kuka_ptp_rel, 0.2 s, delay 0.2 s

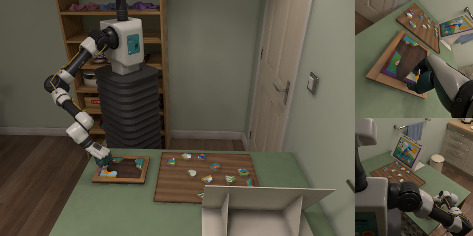R joints -17 55 92 82 -46 -48, 343 -454 43, 0 0 -100, 82 57 0, 17, tips 14 23 125, 15 67 126, 7 44 66, -10 42 59, -21 40 54. Torso joints 446. Base. Camera 1353 -983 898, -61 63 -48, 72 69 -1

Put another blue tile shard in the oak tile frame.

PTP_REL {A1 0.16, A2 -0.13, A3 -0.30, A4 0.08, A5 -0.10, A6 -0.30}
GRIP(2.3)
